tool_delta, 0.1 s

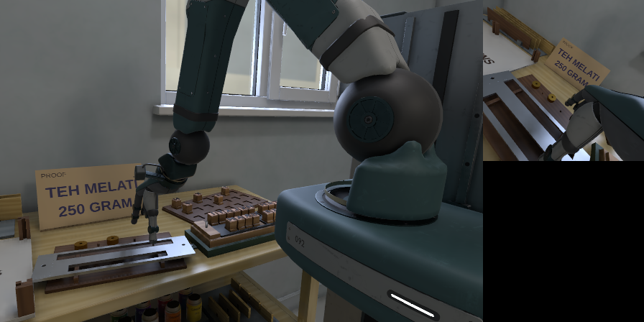R -203 296 656, -14 98 -11, -60 0 80, 71, tips 15 -12 123, 15 104 124, 6 43 74. Base. Camera 365, 1 20 98, 100 -5 0

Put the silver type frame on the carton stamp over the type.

R500500500500500500499i500502500m500500500 B504500500
